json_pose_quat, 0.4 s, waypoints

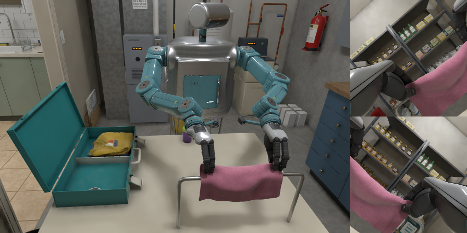R 782 -100 1034, 54 9 -83, 84 -1 55, 2, tips 15 36 124, 21 53 125, 4 53 125. L 783 103 1034, 54 -9 -83, -84 0 -55, 2, tips 15 -36 124, 21 -54 125, 4 -54 126. Base. Camera 1318 -251 1477, -89 8 -45, 8 100 1
{"right": {"position": [0.782, -0.100, 1.034], "rotation": [0.171, 0.670, 0.684, 0.232], "gripper": 0.002, "thumb": [0.015, 0.036, 0.124], "index": [0.021, 0.053, 0.125], "middle": [0.004, 0.053, 0.125]}, "left": {"position": [0.783, 0.103, 1.034], "rotation": [0.171, -0.667, 0.687, -0.232], "gripper": 0.002, "thumb": [0.015, -0.036, 0.124], "index": [0.021, -0.054, 0.125], "middle": [0.004, -0.054, 0.126]}, "base": [0.000, 0.000, 0.000]}

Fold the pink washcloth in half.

{"right": {"position": [0.780, -0.101, 1.037], "gripper": 0.000, "thumb": [0.016, 0.046, 0.121], "index": [0.020, 0.047, 0.122], "middle": [0.004, 0.051, 0.124]}, "left": {"position": [0.781, 0.103, 1.037], "gripper": 0.000, "thumb": [0.016, -0.047, 0.121], "index": [0.020, -0.048, 0.123], "middle": [0.004, -0.048, 0.124]}}
